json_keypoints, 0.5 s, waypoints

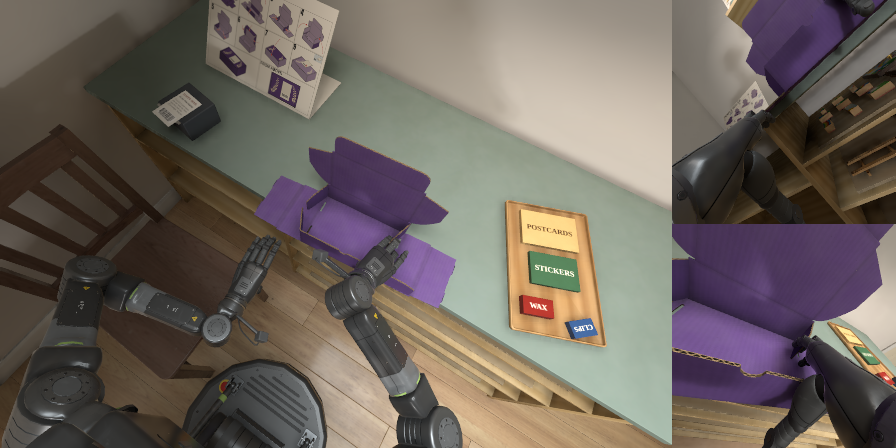R 593 -37 804, 20 8 -98, 96 -22 17, 96, tips 15 -37 107, 21 129 108, 4 129 110, -12 109 122, -31 125 83. L 462 200 711, 66 13 -74, -74 -6 -67, 96, tips 15 36 106, 21 -130 107, 4 -131 109, -13 -131 105, -31 -125 83. Base. Camera 319 -62 1602, 37 18 -91, 54 -84 5
{"right": {"points": [569.7, -46.4, 921.1, 537.6, -24.1, 793.7, 648.8, -50.0, 813.8], "thumb": [15.4, -36.5, 106.9], "index": [21.3, 128.9, 108.2], "middle": [4.4, 128.5, 109.9], "ring": [-12.3, 108.8, 121.9], "little": [-30.9, 125.1, 83.1]}, "left": {"points": [383.3, 184.2, 799.8, 419.3, 197.0, 672.1, 505.2, 203.8, 749.7], "thumb": [15.4, 36.3, 106.1], "index": [20.9, -129.5, 106.8], "middle": [3.6, -130.8, 108.5], "ring": [-12.6, -130.7, 104.6], "little": [-30.6, -125.0, 83.4]}, "base": [0.0, 0.0, 0.000]}

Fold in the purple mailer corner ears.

{"right": {"points": [572.9, -47.0, 912.9, 536.3, -23.1, 787.0, 648.4, -48.2, 803.1], "thumb": [15.6, -36.3, 106.0], "index": [18.8, 128.7, 107.6], "middle": [9.8, 126.5, 110.6], "ring": [-14.0, 100.0, 124.4], "little": [-30.6, 125.1, 83.4]}, "left": {"points": [411.9, 185.6, 799.4, 448.6, 198.1, 671.9, 534.2, 204.3, 749.9], "thumb": [15.4, 36.5, 106.0], "index": [20.9, -129.6, 107.1], "ring": [-12.5, -130.3, 104.1], "little": [-31.2, -125.3, 82.8]}, "base": [0.0, -0.1, 0.000]}
